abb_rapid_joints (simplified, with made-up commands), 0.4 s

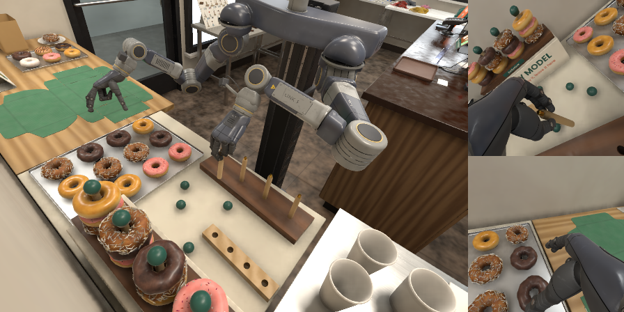R joints 67 43 -42 97 39 -80 38, 539 -408 153, 31 39 -87, 79 -62 0, 96, tips 15 -12 123, 23 106 124, 6 106 125, -10 40 66, -21 39 59. L joints 31 86 -82 118 52 -95 82, 444 69 183, 2 0 -100, -100 0 -2, 9, tips 15 -33 124, 24 -56 125, 6 -59 125, -10 -40 64, -22 -39 58. Torso joints 586. Base. Camera 868 415 689, -60 -42 -68, -64 76 9
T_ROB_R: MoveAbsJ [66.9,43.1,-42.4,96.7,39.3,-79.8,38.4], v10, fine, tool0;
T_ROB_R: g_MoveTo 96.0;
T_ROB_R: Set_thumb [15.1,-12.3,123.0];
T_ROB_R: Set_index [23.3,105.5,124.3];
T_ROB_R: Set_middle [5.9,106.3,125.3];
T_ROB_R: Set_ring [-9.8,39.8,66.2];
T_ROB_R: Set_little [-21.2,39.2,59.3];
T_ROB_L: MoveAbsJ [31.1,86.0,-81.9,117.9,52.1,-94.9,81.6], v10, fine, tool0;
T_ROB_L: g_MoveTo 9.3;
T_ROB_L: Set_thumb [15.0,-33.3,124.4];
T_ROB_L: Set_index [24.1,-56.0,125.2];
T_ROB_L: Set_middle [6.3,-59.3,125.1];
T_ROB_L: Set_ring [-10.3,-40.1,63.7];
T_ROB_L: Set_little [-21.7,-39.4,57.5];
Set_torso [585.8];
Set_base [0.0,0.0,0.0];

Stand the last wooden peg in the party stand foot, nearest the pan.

T_ROB_R: MoveAbsJ [66.7,43.7,-42.2,96.8,39.6,-80.3,38.7], v10, fine, tool0;
T_ROB_R: Set_thumb [14.9,-12.0,123.1];
T_ROB_R: Set_index [22.6,105.6,124.3];
T_ROB_R: Set_middle [5.4,106.3,125.3];
T_ROB_R: Set_ring [-9.8,39.8,66.0];
T_ROB_R: Set_little [-21.0,39.3,59.3];
T_ROB_L: MoveAbsJ [15.8,93.2,-85.8,122.5,58.3,-101.7,102.3], v300, fine, tool0;
T_ROB_L: g_MoveTo 0.0;
T_ROB_L: Set_thumb [15.3,-36.3,123.7];
T_ROB_L: Set_index [23.7,-54.7,124.8];
T_ROB_L: Set_middle [6.3,-57.7,124.4];
T_ROB_L: Set_ring [-10.4,-40.2,63.6];
T_ROB_L: Set_little [-21.5,-39.4,57.4];
Set_torso [580.9];
Set_base [-0.1,0.0,0.0];
